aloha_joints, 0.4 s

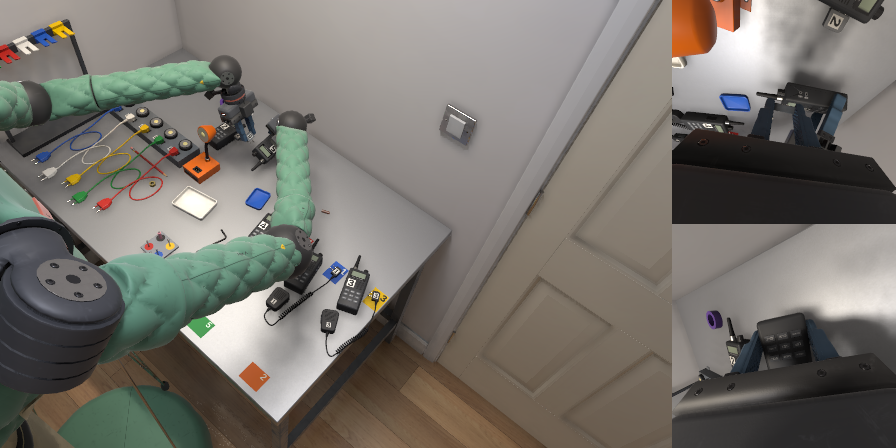R joints 50 -2 -66 52 -123 47 38, 906 267 48, 26 53 -80, 15 -85 -51, 58. L joints 33 40 -40 91 -118 82 -52, 802 291 120, 7 -29 -95, 99 15 3, 27. Torso joints 890. Base. Camera 83 -633 1256, 47 36 -80, 69 -72 9
[0.573, 0.698, -0.696, 1.580, -2.063, 1.428, -0.912, 0.24, 0.871, -0.029, -1.153, 0.899, -2.144, 0.813, 0.656, 0.53, 0.890, 0.000, 0.000, 0.000]

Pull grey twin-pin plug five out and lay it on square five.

[0.481, 0.733, -0.748, 1.846, -2.267, 1.427, -0.685, 0.14, 0.940, -0.091, -1.282, 0.838, -2.334, 0.952, 0.810, 0.43, 0.890, 0.000, 0.000, 0.000]
